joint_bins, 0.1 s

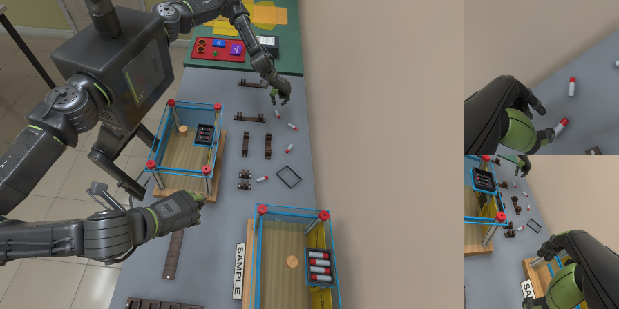R joints 85 86 -71 108 123 -71 -44, 392 -325 311, 4 9 -100, 42 90 9, 64, tips 15 7 124, 23 86 125, 7 86 125, -10 40 66, -21 39 60. L joints 73 73 -96 114 37 -59 80, 468 356 99, 1 -1 -100, -95 -33 -1, 11, tips 15 -28 124, 15 -64 125, 6 -44 74, -10 -40 66, -22 -39 60. Torso joints 448. Base. Camera 565 -474 892, -19 52 -83, 92 38 3

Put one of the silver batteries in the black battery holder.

128 128 128 128 128 128 128 171 128 128 128 128 128 128 128 128 128 128 128 128 128 128 128 123 120 128 121 123 119 144 29 128 128 128 128 128 128 128 128 128 128 128 128 128 128 128 128 128 128 128
